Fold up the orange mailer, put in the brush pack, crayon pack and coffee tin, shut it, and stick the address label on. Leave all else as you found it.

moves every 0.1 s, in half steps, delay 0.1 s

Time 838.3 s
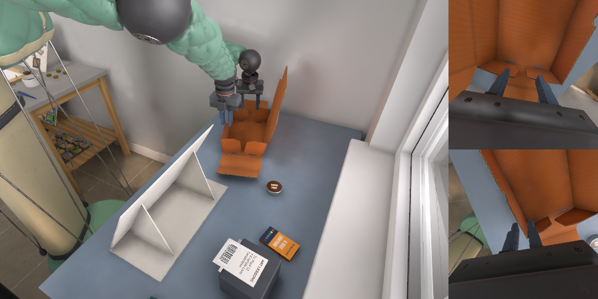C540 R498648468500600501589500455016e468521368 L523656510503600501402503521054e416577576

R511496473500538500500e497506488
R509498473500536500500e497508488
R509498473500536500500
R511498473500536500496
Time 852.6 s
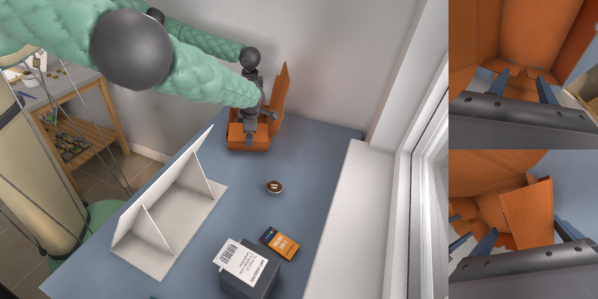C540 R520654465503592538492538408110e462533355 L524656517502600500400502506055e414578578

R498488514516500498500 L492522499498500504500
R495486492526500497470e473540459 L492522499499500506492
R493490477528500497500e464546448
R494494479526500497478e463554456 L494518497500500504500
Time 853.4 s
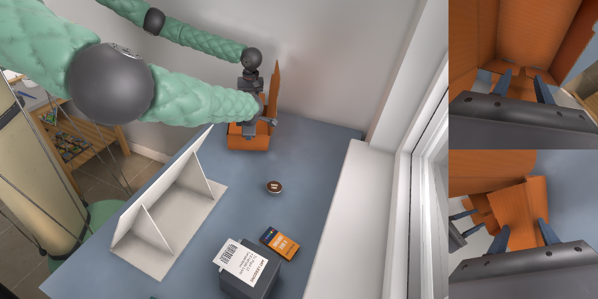C540 R518654463505585553492553416059e456540344 L523657517498600500400498506046e415578577

R496510502468500502500 L494518503
R496510500466500502500
R496508498466500504500
R496508498466500504496
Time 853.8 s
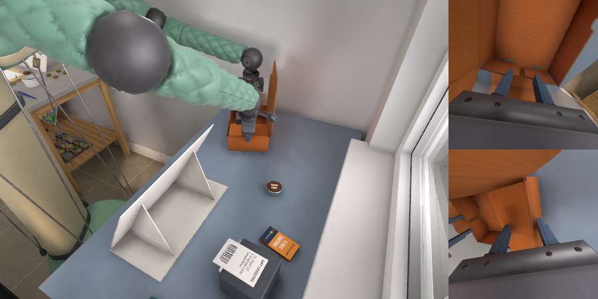C540 R518656463503594535492535407054e463531356 L523657517498600501400497506042e415578577

R498508498466500502500e525482582
R498508498466500502500
R498502498478500502500
hold
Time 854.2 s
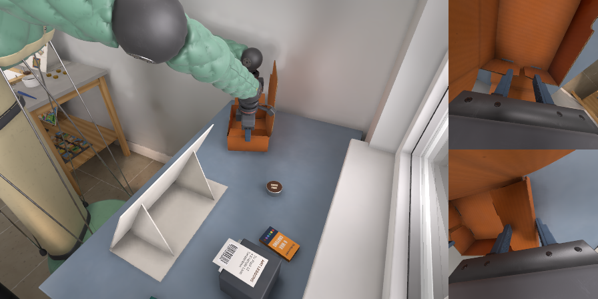C540 R518658463501599512491512401050e467526369 L523657517498600501400498506042e415578577

hold
hold
hold
hold
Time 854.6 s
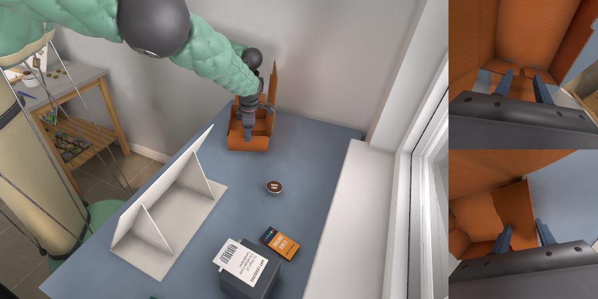C540 R518658463501599511491511401050e467526369 L523657517498600501400498506042e415578577

hold
R498498498
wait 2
R502496498491500491500
R506498495482500480497
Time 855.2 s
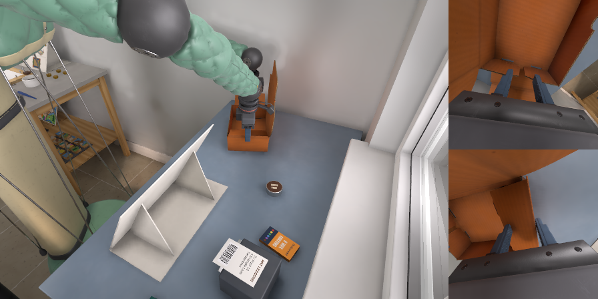C540 R518658462505600506492507401050e468525370 L523657517498600501400498506042e415578577

R508502497483500476500e504500534
R507508493487502473492e496524515
R509514489491502471500e490542503
R509520489494500468491e485550494
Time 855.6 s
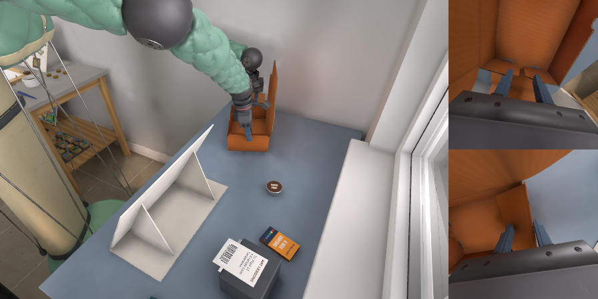C540 R520660461523597498491500400041e468526372 L523657517498600501400498506042e415578577

R509520487496500468500e488540499
R508518485498500468489e490534503
R511514487496500468500e491530505
R509516487497500470490e489534505
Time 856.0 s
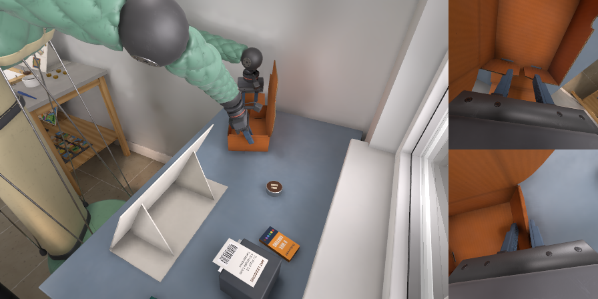C540 R522663460545589496491500400023e466532371 L523657517498600501400498506042e415578577

R509520487498500478490e487540506
R507522491499500488491e487542506
R507526491499500492500
R506528495499500492500
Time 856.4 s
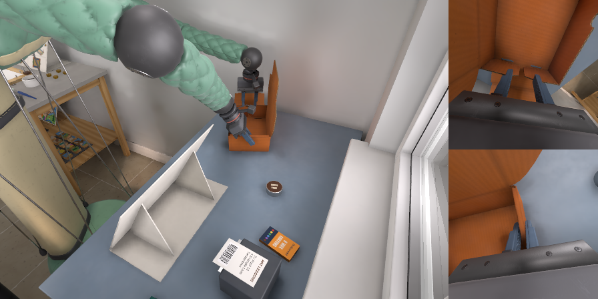C540 R523665458556583495492500400010e464537369 L523657517498600501400498506043e415578577

R504526496 L496516496498500502500
R502524496
R502532498
R500540498500502500497 L494516499
